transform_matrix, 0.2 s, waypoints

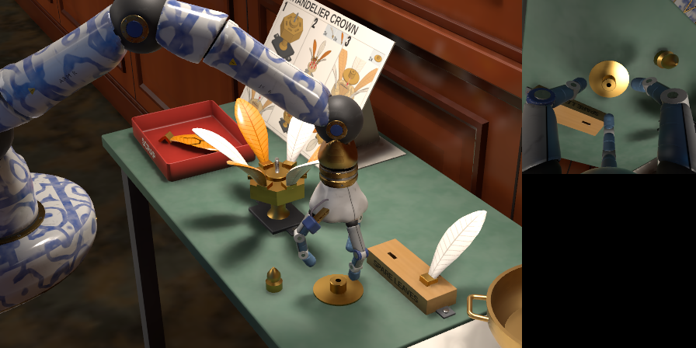R 545 -310 866, 0 -1 -100, -4 100 -1, 73, tips 0 -45 147, 38 22 146, -39 22 147. Base. Camera -54 -1323 1694, 36 79 -49, 90 -44 -4
matrix: -0.999 -0.040 0.002 0.545 -0.040 0.999 -0.008 -0.310 -0.001 -0.008 -1.000 0.866; gripper: 0.073; thumb: 0.000 -0.045 0.147; index: 0.038 0.022 0.146; middle: -0.039 0.022 0.147
base: 0.000 0.000 0.000

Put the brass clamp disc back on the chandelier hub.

matrix: -0.999 -0.040 0.001 0.544 -0.040 0.999 -0.008 -0.311 -0.001 -0.008 -1.000 0.846; gripper: 0.052; thumb: 0.000 -0.033 0.147; index: 0.028 0.016 0.146; middle: -0.028 0.016 0.147
